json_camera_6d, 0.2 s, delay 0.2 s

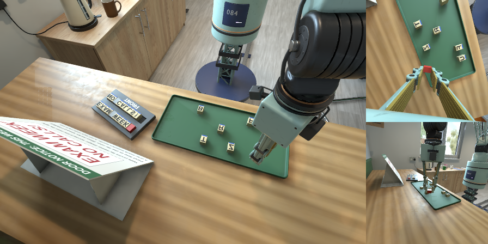R 223 88 533, 6 56 82, 74 -57 34, 27. Camera 592, -5 -56 -83
{"arm": {"position": [0.223, 0.088, 0.533], "rotation": [-0.665, -0.593, 0.454, 0.745, -0.574, 0.339], "gripper": 0.027}}

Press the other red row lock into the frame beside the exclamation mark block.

{"arm": {"position": [0.116, 0.050, 0.564], "rotation": [-0.702, -0.569, 0.428, 0.710, -0.604, 0.362], "gripper": 0.017}}
